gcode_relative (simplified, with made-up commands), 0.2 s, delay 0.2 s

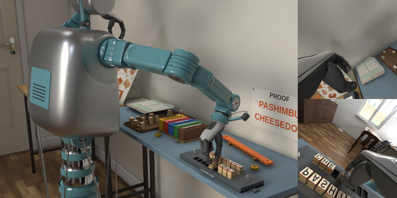R 233 -571 48, -4 -16 -99, -98 17 1, 5, tips 15 32 124, 16 59 125, 6 45 62. L 411 250 429, 0 0 -100, -100 0 0, 39, tips 15 -19 124, 24 -74 125, 6 -74 125. Base. Camera -729 -1403 589, 61 75 -24, 77 -64 -3

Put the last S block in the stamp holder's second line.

T1 G91 G1 X0.6 Y0.0 Z-3.7 A0.2 B1.1 C0.0 S0.0
T1 M100 (thumb) -1.4 -9.3 3.8
T1 M100 (index) -1.5 8.4 4.2
